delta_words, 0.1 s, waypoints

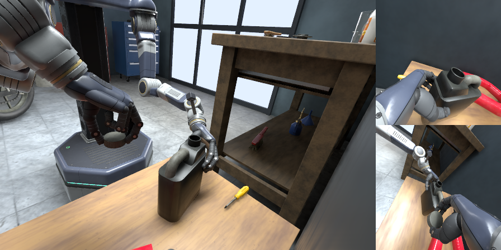R -137 204 339, 0 100 0, 92 0 40, 36, tips 16 21 124, 24 73 125, 6 72 126, -10 43 56, -22 42 51. L 45 337 456, -45 49 -74, -85 1 52, 64, tips 18 -8 124, 22 -87 125, 5 -87 125, -12 -87 122, -28 -84 109. Camera 453, 4 43 90, 100 -8 0

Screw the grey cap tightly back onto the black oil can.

R right 49 away 29 tipaway 0 close 15t501520495i499489498m500490497r500499500l500500500 L left 1 down 8 tipaway 1 close 14t498454488i498526497m499511498r500506500l500499500
